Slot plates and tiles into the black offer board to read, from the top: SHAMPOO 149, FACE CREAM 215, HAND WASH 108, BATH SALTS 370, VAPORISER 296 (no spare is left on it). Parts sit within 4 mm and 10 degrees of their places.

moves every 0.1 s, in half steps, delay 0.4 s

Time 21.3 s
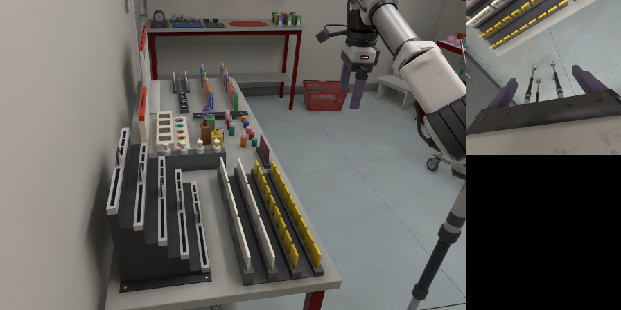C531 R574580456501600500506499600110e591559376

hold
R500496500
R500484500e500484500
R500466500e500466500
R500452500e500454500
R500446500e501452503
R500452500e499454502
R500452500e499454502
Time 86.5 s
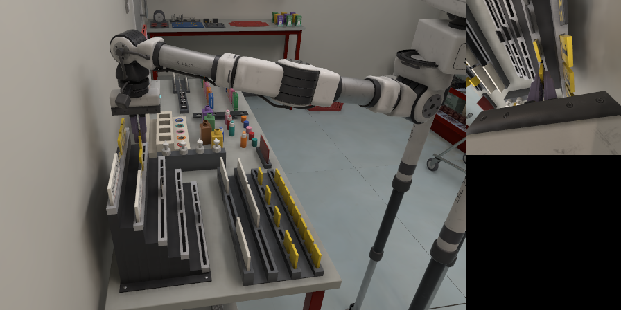C531 R445610447500600502402500482005e533564432

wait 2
R500510500500502500500
R502520501
R502522501
R500518500
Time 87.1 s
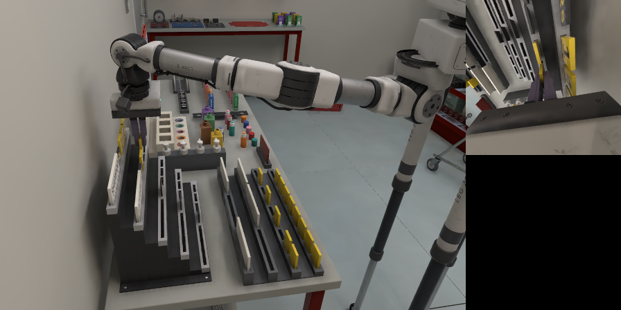C531 R445611447500600502402500482005e533564431

R500518500
R500518500
R500512500
hold
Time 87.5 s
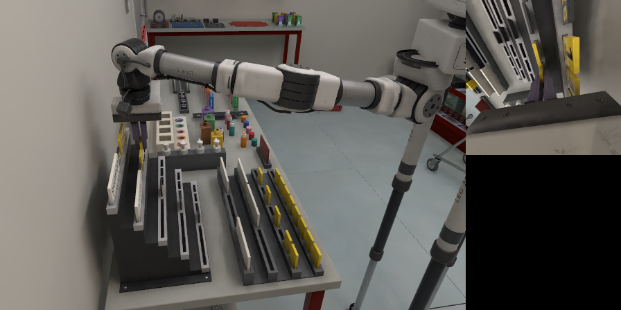C531 R445614447500600502401500483005e533566430

hold
R500502500501500498519
hold
hold
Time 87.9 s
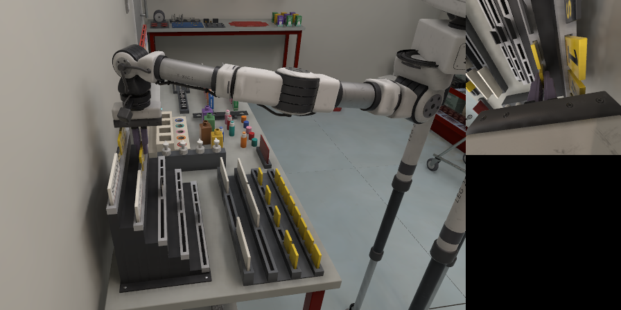C531 R445617447500600502401500483005e533567429

hold
hold
R500498500
R500484500
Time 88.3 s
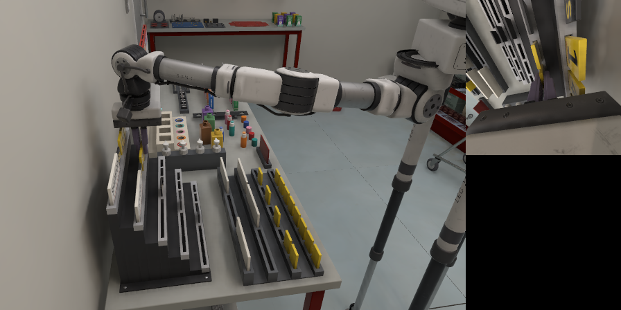C531 R445617447501600502401501483017e533567430

R500460500
R509442497
R528436492
R555456484
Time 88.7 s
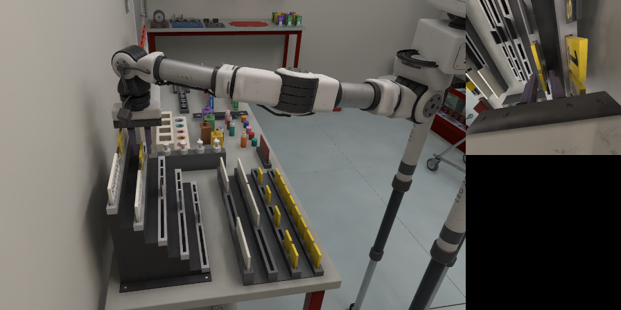C531 R445616447501600502401501483024e533567430

R586490475
R606520469
R619534468
R625540468
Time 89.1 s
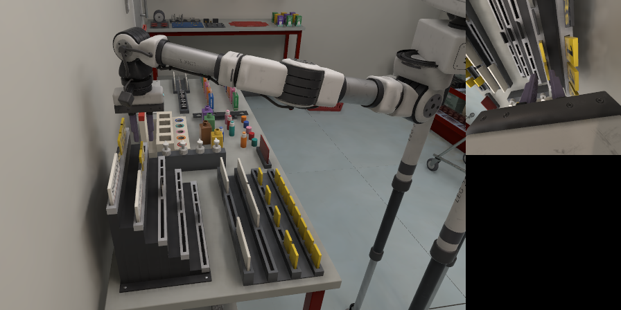C531 R451605446500600502401501483024e537560424

R626544466
R626546466
R626546466
R623548468
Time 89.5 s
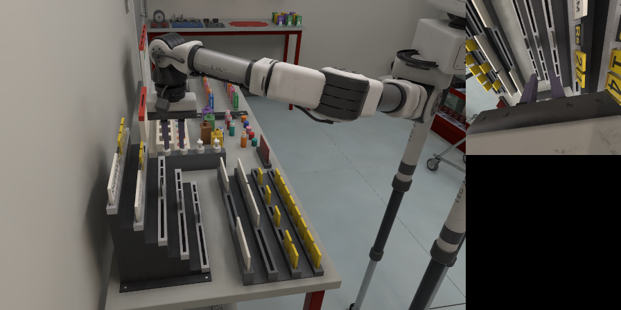C531 R473610439500600501401500483024e555559400

R623550468
R623552468
R622552467e613528456
R621554469
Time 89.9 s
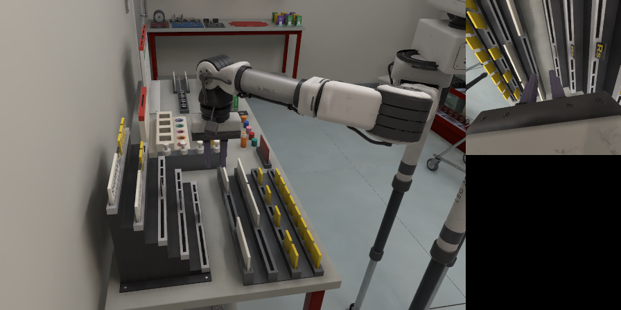C531 R498619432500600501401500483024e575561384

R619558468
R612558470
R598554474500500500500
R577548480
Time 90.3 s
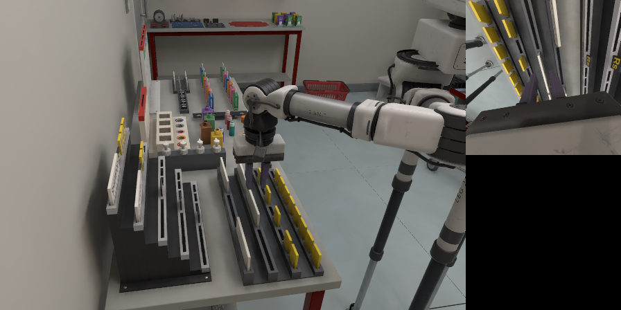C531 R523630425500600501402500483024e598566375

R555544486
R534536492
R516526495
R504518499
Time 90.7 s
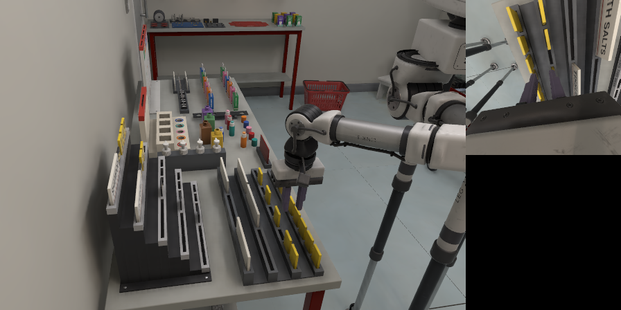C531 R543641419500600501402500482024e619570372

hold
hold
hold
R500518500
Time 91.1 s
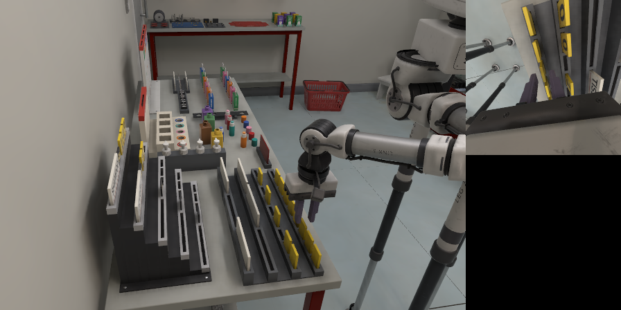C531 R548647418500600501402500483024e624573372

R499536502
R499538502
R500526500
R502512501
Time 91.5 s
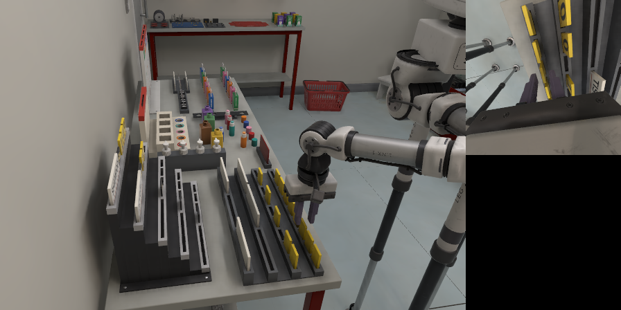C531 R548649418500600501402500482024e623573372

hold
hold
R500500500500500500476
hold
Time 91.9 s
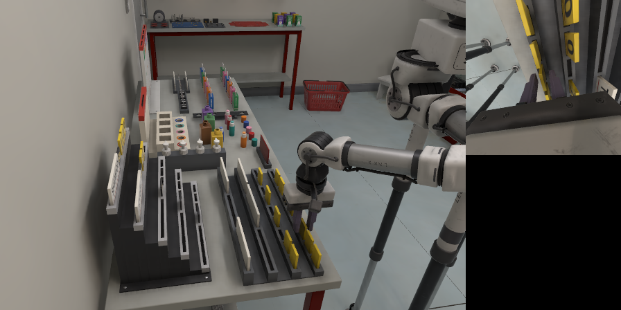C531 R548655418500600501402500482024e622576372

hold
hold
hold
hold
hold
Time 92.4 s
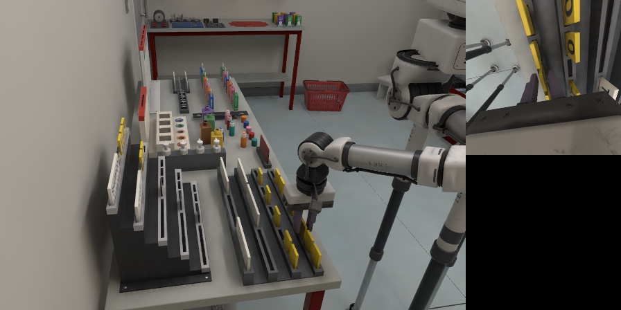C531 R548655418500600501402500482007e623576372

hold
R500478500
R496452499
R476430497
R449422494e464468501
R418420506e424470503
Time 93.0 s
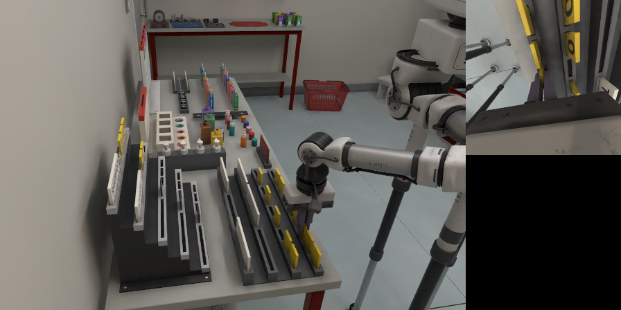C531 R548653418500600501402500482005e623576372

R399424522e397468507
R387432540e376472515
R382438547e373476525
R383444553e373476536
